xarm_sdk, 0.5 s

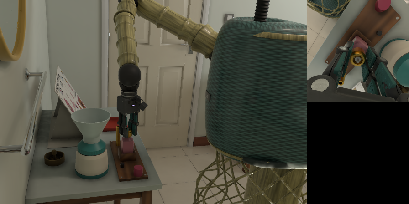R 492 -56 135, -1 0 -100, 85 53 -1, 30. Camera 527 1056 678, -11 -93 -35, -99 9 6
arm.set_servo_cartesian([492.1, -55.6, 134.7, -179.7, -0.2, 121.8])
arm.set_gripper_position(225)

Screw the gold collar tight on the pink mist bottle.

arm.set_servo_cartesian([492.4, -55.9, 133.5, -180.1, 0.4, 64.8])
arm.set_gripper_position(129)
